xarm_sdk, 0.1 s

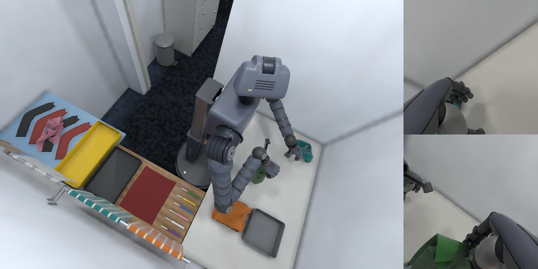R 391 -51 1064, 17 1 -98, 98 6 17, 1, tips 13 37 124, 22 52 126, 4 53 128, -13 47 122, -28 49 110. L 556 210 887, 8 1 -100, -99 -15 -8, 60, tips 15 -9 124, 21 -84 125, 4 -84 125, -12 -85 121, -27 -87 109. Base. Camera 48 -497 2085, -10 38 -92, 85 51 12
right.set_servo_cartesian([391.3, -51.3, 1064.4, 170.0, -0.1, 93.3])
right.set_gripper_position(6)
right.move_thumb(12.9, 36.9, 123.9)
right.move_index(21.8, 52.2, 126.1)
right.move_middle(4.1, 53.0, 128.2)
right.move_ring(-13.1, 47.5, 122.0)
right.move_little(-27.6, 49.1, 109.7)
left.set_servo_cartesian([555.6, 210.0, 887.4, -175.2, -0.2, -81.6])
left.set_gripper_position(532)
left.move_thumb(15.1, -9.1, 124.3)
left.move_index(20.8, -84.1, 125.1)
left.move_middle(4.0, -84.3, 125.3)
left.move_ring(-12.3, -85.2, 121.5)
left.move_little(-27.3, -86.9, 109.2)
base.move(0.0, 0.0, 0.0)

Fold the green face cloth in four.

right.set_servo_cartesian([391.2, -51.3, 1064.5, 170.0, -0.1, 93.3])
right.set_gripper_position(0)
right.move_thumb(22.6, 81.6, 96.4)
right.move_index(17.9, 24.7, 111.3)
right.move_middle(5.5, 34.3, 117.5)
right.move_ring(-13.0, 47.0, 121.8)
right.move_little(-27.5, 49.5, 109.6)
left.set_gripper_position(531)
left.move_thumb(15.4, -10.0, 124.0)
left.move_index(20.8, -84.0, 124.9)
left.move_middle(4.1, -83.7, 125.3)
left.move_little(-27.1, -86.5, 108.7)
